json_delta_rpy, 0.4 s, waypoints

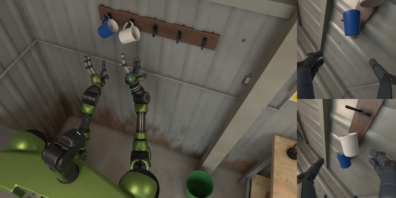R 740 80 1414, 75 42 50, 65 -33 -69, 112, tips 0 -65 146, 12 64 147, -12 64 147. L 704 279 1354, 77 44 46, 62 -36 -70, 112, tips 0 66 145, 12 -64 147, -12 -63 147. Camera -112 -290 2333, 56 16 -81, 33 -94 4

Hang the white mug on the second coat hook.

{"right": {"position": {"x": -40.8, "y": -7.2, "z": -17.7}, "rotation": {"roll": 0.1, "pitch": -0.3, "yaw": 0.0}, "thumb": {"thumb_x": 0.0, "thumb_y": 0.1, "thumb_z": 0.1}, "index": {"index_x": 0.0, "index_y": 0.4, "index_z": -0.1}, "middle": {"middle_x": 0.0, "middle_y": 0.4, "middle_z": -0.1}}, "left": {"position": {"x": 0.1, "y": 0.1, "z": -0.1}, "thumb": {"thumb_x": 0.0, "thumb_y": 0.3, "thumb_z": 0.1}, "index": {"index_x": 0.0, "index_y": -0.1, "index_z": -0.1}, "middle": {"middle_x": 0.0, "middle_y": -0.4, "middle_z": -0.1}}}
